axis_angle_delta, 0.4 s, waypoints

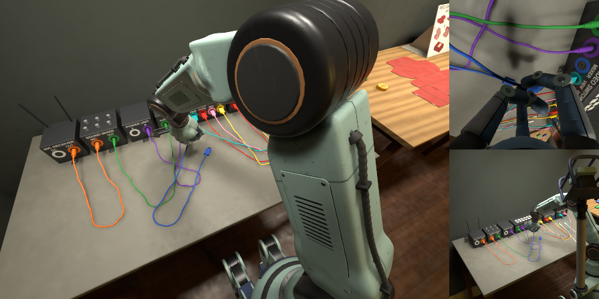R 506 118 72, 25 -16 -95, 78 -56 30, 13, tips 0 28 102, 8 -1 130, -8 -1 130. Base. Camera 49 180 589, 56 -25 -79, -40 -91 0

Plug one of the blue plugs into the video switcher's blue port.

position: 4.2 -1.3 -0.4; rotation: -0.02 -0.16 0.99 29.7; gripper: 1.5; thumb: 0.0 0.0 0.0; index: -1.7 0.0 -1.2; middle: 1.7 -0.2 -1.3
base: 0.0 0.0 0.0
